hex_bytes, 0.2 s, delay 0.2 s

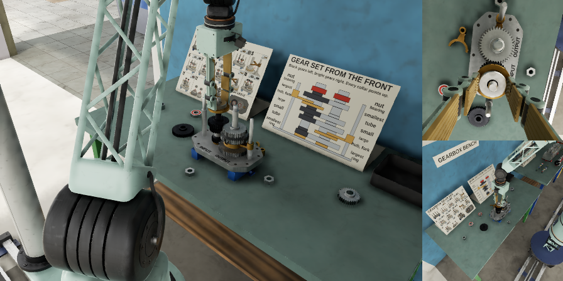R 26 569 1104, 0 100 0, -68 0 -73, 51. Camera 798, 0 55 83, 100 0 0

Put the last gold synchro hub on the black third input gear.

7FE803875800800800C4D
